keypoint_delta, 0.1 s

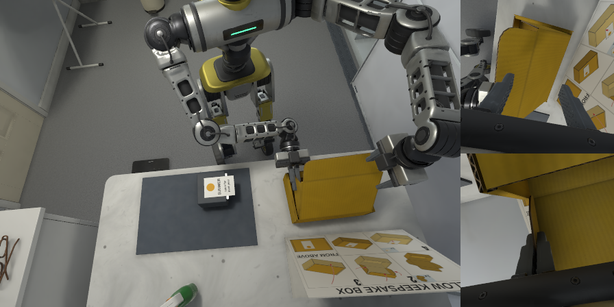R 160 764 200, 9 19 -98, 100 0 9, 2. L 338 601 193, -4 100 4, 13 4 -99, 66. Base. Camera 910, -8 91 40, 100 8 0

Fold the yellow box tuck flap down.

R500501498503504502494504501 L459513472503502502510498512 B500500500
